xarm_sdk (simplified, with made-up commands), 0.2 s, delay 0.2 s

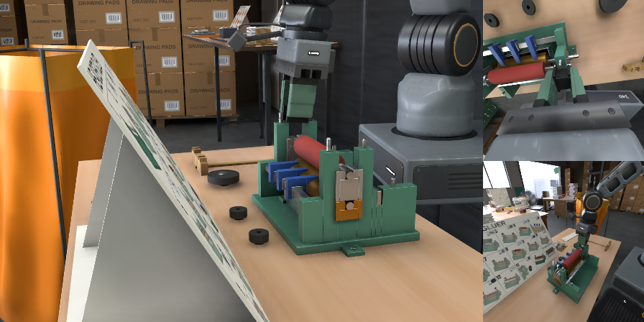R 356 191 150, 11 1 -99, 17 -98 0, 24. Base. Camera 490 1069 297, -5 -97 -25, -100 6 -3
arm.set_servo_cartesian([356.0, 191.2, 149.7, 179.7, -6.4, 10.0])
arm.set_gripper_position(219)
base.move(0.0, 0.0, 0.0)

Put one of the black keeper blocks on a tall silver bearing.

arm.set_servo_cartesian([355.9, 191.3, 146.0, 180.1, -3.0, 10.0])
arm.set_gripper_position(119)
